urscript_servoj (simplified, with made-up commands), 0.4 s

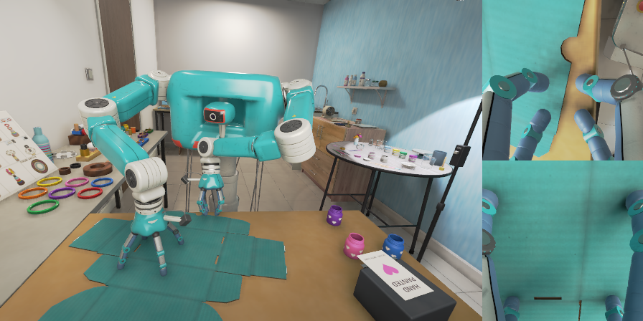R joints 73 23 -82 68 -101 73 -75, 501 -77 12, 0 0 -100, 72 -69 0, 126, tips 0 -74 123, 73 0 123, 0 73 123, -74 0 123. L joints 74 12 -96 112 -128 91 -5, 291 16 19, 30 11 -95, -52 -81 -25, 36, tips 0 25 123, 25 0 123, 0 -25 123, -25 0 123. Torso joints 432. Base. Camera 919 182 425, -94 -11 -32, -14 99 6
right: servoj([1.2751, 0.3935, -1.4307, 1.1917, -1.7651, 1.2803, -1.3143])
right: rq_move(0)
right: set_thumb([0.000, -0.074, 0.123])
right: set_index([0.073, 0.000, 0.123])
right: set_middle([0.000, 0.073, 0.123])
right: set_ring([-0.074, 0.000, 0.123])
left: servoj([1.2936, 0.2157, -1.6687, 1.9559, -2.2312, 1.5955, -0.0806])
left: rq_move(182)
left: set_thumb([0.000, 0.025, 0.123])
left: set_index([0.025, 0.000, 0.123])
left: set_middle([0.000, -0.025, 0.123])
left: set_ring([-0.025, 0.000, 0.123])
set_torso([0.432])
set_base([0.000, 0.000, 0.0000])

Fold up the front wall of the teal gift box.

right: servoj([1.2539, 0.3781, -1.4476, 1.1709, -1.7861, 1.2516, -1.3132])
right: rq_move(15)
right: set_thumb([0.000, -0.070, 0.124])
right: set_index([0.074, 0.000, 0.123])
right: set_middle([0.000, 0.071, 0.124])
right: set_ring([-0.066, 0.000, 0.126])
left: servoj([1.2909, 0.2159, -1.6512, 1.9090, -2.2044, 1.6027, -0.0724])
left: rq_move(180)
set_torso([0.431])
set_base([0.000, 0.000, -0.0004])
